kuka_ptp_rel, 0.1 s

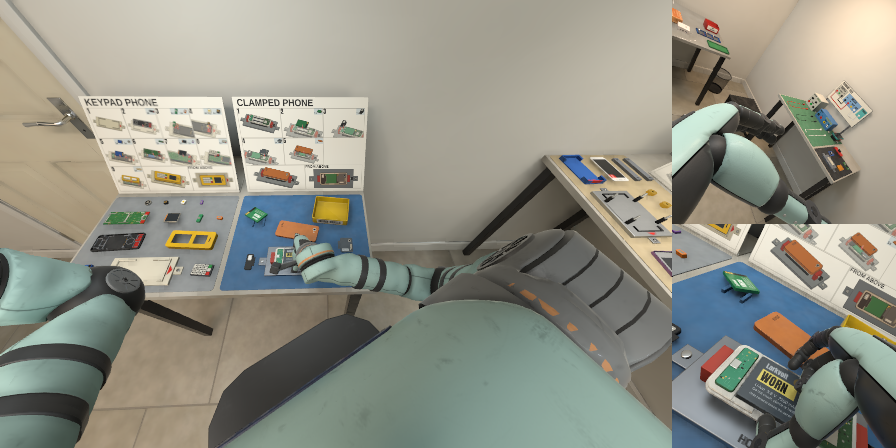R joints 10 24 -45 121 19 -101 120, 380 -93 883, 18 33 -93, 88 -48 0, 33, tips 13 8 92, 13 70 92, 5 36 62. L joints 67 -2 38 132 72 100 -132, 354 491 1366, 74 66 -17, 68 -70 21, 81, tips 13 10 103, 18 -89 104, 3 -89 105. Torso joints 339. Base. Head -31 53. Camera 77 -38 1459, 48 -31 -82, -51 -86 2

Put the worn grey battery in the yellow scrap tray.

R: GRIP(29.8)
R: SET_thumb({thumb_x 0.0, thumb_y 2.8, thumb_z -2.6})
R: SET_index({index_x 0.2, index_y -2.9, index_z -0.6})
